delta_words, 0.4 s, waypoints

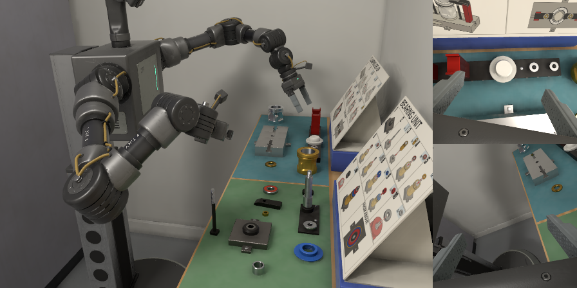R -32 364 1015, 9 42 91, 93 28 -22, 110. L 336 438 1465, 43 87 -24, -50 0 -87, 106. Base. Camera 608, -1 37 93, 100 4 0

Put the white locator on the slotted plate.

R right 1 L right 35 down 83 near 20 tipaway 0 close 16 B500500500
